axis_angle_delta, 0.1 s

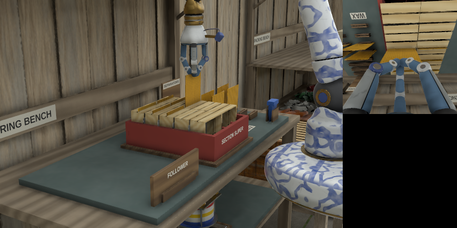R 486 29 1100, -1 -1 -100, 54 84 -1, 0, tips 0 -6 146, 6 4 146, -8 5 146. Base. Camera -204 1318 1373, 50 -82 -27, -86 -51 -1

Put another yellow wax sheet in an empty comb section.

position: 0.0 0.5 -2.3; rotation: -0.99 0.13 0.02 2.1; gripper: 0.0; thumb: 0.0 0.9 -0.5; index: -1.0 -0.6 -0.6; middle: 1.1 -0.8 -0.7
base: 0.0 0.0 0.0
